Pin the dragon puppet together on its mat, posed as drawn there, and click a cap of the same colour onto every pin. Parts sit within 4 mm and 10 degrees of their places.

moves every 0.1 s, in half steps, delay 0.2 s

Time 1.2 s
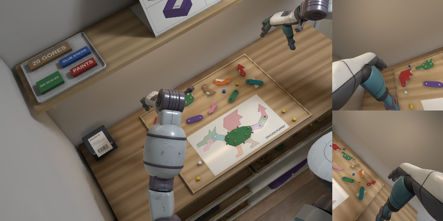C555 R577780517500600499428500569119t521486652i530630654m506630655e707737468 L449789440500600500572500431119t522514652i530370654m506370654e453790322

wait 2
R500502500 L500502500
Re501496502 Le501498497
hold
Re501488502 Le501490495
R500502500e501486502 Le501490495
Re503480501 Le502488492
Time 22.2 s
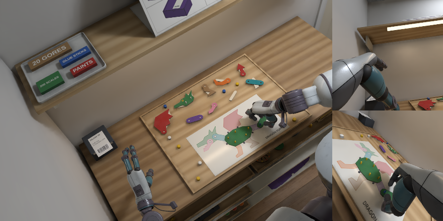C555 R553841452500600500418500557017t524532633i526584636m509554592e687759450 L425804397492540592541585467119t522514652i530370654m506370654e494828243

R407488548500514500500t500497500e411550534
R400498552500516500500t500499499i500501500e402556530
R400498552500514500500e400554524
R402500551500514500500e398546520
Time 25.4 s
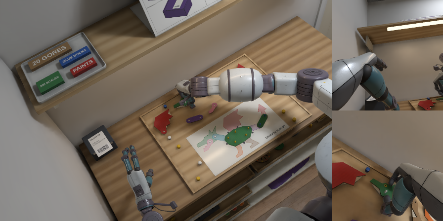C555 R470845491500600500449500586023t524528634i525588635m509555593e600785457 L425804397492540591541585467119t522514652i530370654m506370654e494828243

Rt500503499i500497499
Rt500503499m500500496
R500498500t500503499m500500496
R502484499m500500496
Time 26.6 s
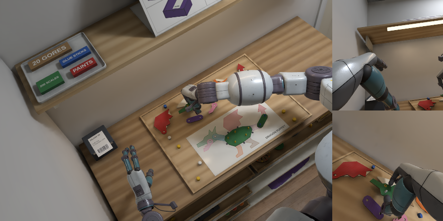C555 R478836474499600501449499586021t524529633i525587635m509554583e608785459 L425804397492540592541585467119t522514652i530370654m506370654e495828243

R544502402e527518491
R544502402e523518489
R544504405e521520488
R540520414t500503500i500497500m500501499e517524485
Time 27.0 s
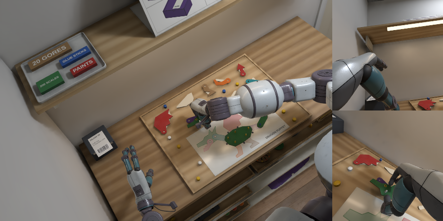C555 R488836454499600501449499586021t524529633i525587635m509554583e615789457 L425804397492540592541585467119t522514652i530370654m506370654e494828243

R533532430
R519536457
R508534482i500496499
R500520496
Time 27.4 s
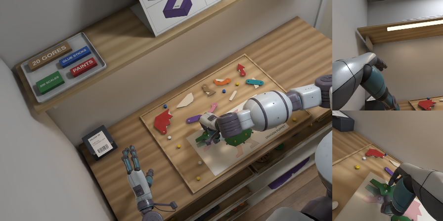C555 R496840438500600500449499586021t524529634i525586635m509555582e619794454 L425804397492540592541585467119t522514652i530370654m506370654e494828243

R500508500
hold
hold
R500500500500496500500
R497504499
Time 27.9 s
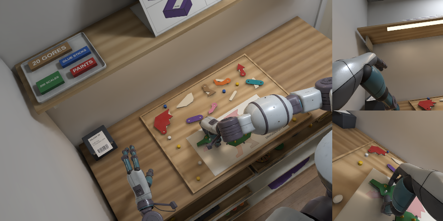C555 R496844437500600500449500586021t524529634i525586635m509555582e620796452 L425804397492540591541585467119t522514652i530370654m506370654e494828243

R498508501
R500512500500498500500
R500510500
R500506500
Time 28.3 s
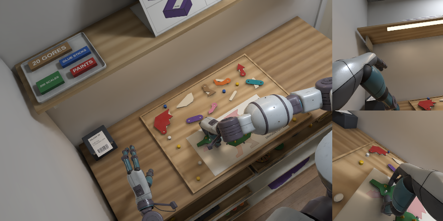C555 R496844437500600500448500585021t524529634i525585635m509555582e620797452 L425804397492540591541585467119t522514652i530370654m506370654e494828243

Rt500501500i500499500
Rt500499500i500501500
hold
Rt500498500i500502500
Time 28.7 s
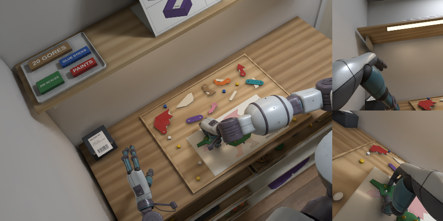C555 R496846437500600500447500585021t524529634i525585635m509555582e621797452 L425804397492540591541585467119t522514652i530370654m506370654e494828243

Rt500496500i500504500m500499504
Rt500496500i499505500m500499507
Rm500500507
Rm500500506
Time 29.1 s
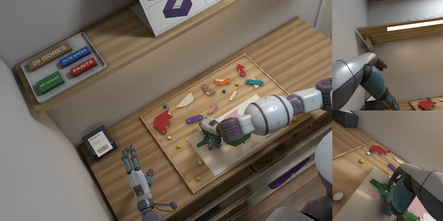C555 R496846437500600500447500585024t524527634i525588636m509555583e621797452 L425804397492540591541585467119t522514652i530370654m506370654e494828243

R500496500m500500504
R500484500
R498468504500502500500t500502500i501498500m500500502
R488454523501510497500t500506500i501495500e476480514
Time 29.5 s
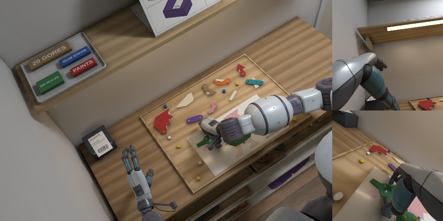C555 R496846437500600500447500585028t524525634i524591636m509554591e621797452 L425804397492540591541585467119t522514652i530370654m506370654e494828243

R476452546501518497500i501494500e460478514
R464466572502524496500i500495500e450482509
R458488587503528494500i500497500e442488504
R458496590503532494500t500502500e437490500
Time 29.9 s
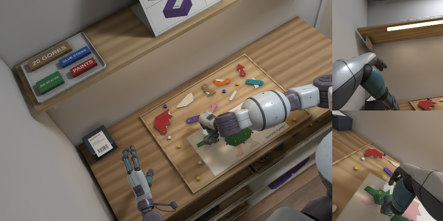C555 R494837442501600501453500588021t524529634i525587636m509554593e616794454 L425804397492540592541585467119t522514652i530370654m506370654e494828243

R463500582503532494500t500501500e438492497
R471500561502524496500t500500499i500497499m500500498
R480498542503516498500i500499500m500501500
R492500521t500501500
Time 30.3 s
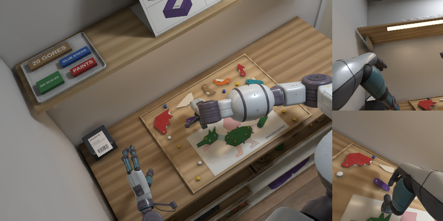C555 R485836459506600501473501596017t524532634i525584636m509554593e604791454 L425804397492540591541585467119t522514652i530370654m506370654e494828243

Ri500501500m500500501
hold
hold
R490506499500502500500
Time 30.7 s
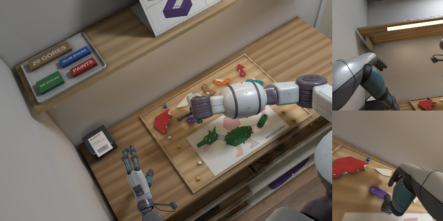C555 R483836465507600502480500598017t524532633i526583635m509555593e599791454 L425804397492540591541585467119t522514652i530370654m506370654e494828243

R482514497
R484530496
R492542498
R497540499
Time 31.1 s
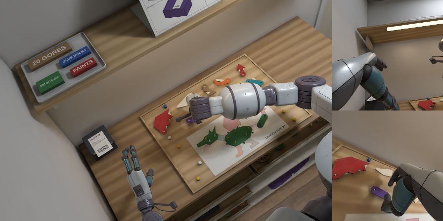C555 R481837465507600502481500598016t524533634i526583635m509554593e598792453 L425804397492540591541585467119t522514652i530370654m506370654e494828243

R500526500t500502500i500498500
R500512500t500505500i501495500
Re499496503
Ri501495500
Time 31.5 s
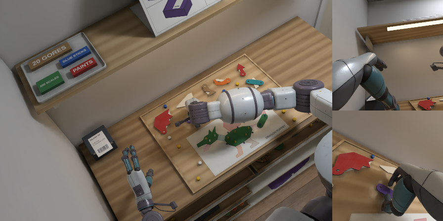C555 R480844464507600502481500598016t524533634i526583635m509554593e597795451 L425804397492540591541585467119t522514652i530370654m506370654e494828243

R498498501t500498500i499500500
Rt500499499i500498499m500500498
Rt500501498m500499496
Rt500503499i500497499
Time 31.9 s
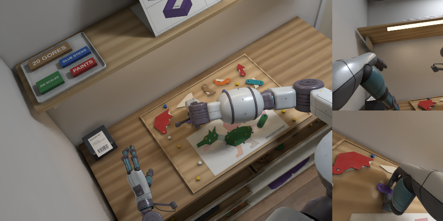C555 R480845464507600502481500598010t524536634i526579636m509554593e597794451 L425804397492540591541585467119t522514652i530370654m506370654e494828243

Rm500500496
R500498500i500496499m500500496
R500486500m500500496
R504470500m500500496
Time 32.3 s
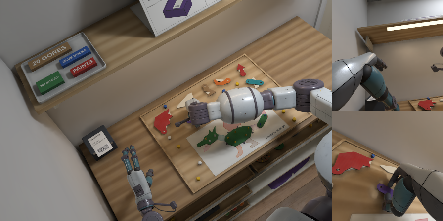C555 R480845464507600502481500598010t524535633i526578635m509554589e597794451 L425804397492540591541585467119t522514652i530370654m506370654e494828243

R525458495
R550458487m500501497
R577472480499500503500e572494516
R592486476e590498514
